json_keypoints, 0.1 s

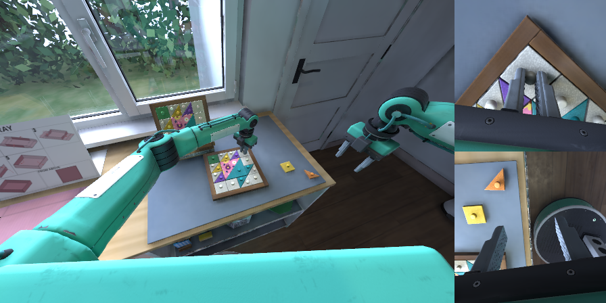R 432 -431 993, -1 0 -100, -92 -40 1, 60. L 659 -112 800, 0 0 -100, -71 -71 0, 13. Base. Head -2 49. Camera 133 -6 1402, 66 -2 -75, -4 -100 0
{"right": {"points": [432.8, -430.9, 1113.2, 469.0, -415.1, 993.0, 395.4, -447.1, 993.4]}, "left": {"points": [658.6, -111.5, 919.8, 646.9, -123.8, 799.9, 670.5, -100.2, 799.8]}, "base": [0.0, 0.0, 0.000], "head": [-0.038, 0.849]}

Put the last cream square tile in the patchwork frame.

{"right": {"points": [433.0, -430.9, 1113.0, 469.1, -415.3, 992.7, 395.5, -447.3, 993.2]}, "left": {"points": [658.8, -111.6, 918.7, 641.7, -129.0, 798.7, 675.9, -94.9, 798.6]}, "head": [-0.040, 0.849]}
